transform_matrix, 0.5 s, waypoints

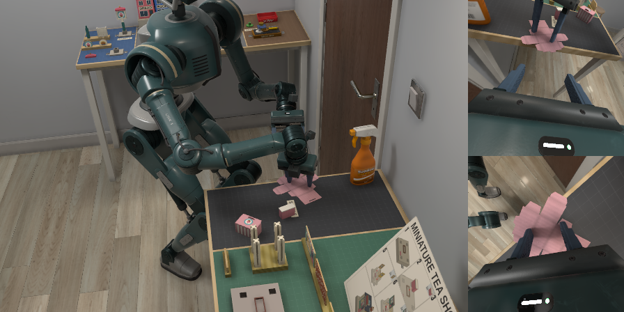R 528 -176 15, -3 29 -96, 99 10 0, 54. L 434 -43 38, 40 -77 -50, -88 -47 0, 80. Base. Camera 1005 -1358 1060, -41 69 -59, 88 47 -6
right matrix: -0.099 0.995 -0.030 0.528 0.952 0.103 0.288 -0.176 0.290 0.000 -0.957 0.015; gripper: 0.054
left matrix: 0.235 -0.884 0.403 0.434 -0.439 -0.467 -0.768 -0.043 0.867 0.004 -0.498 0.038; gripper: 0.080
base: 0.000 0.000 0.000

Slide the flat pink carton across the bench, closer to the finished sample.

right matrix: -0.102 0.994 -0.039 0.527 0.951 0.109 0.289 -0.175 0.292 -0.008 -0.956 0.023
left matrix: 0.438 -0.845 0.305 0.451 -0.316 -0.463 -0.828 -0.032 0.842 0.267 -0.470 0.030; gripper: 0.036
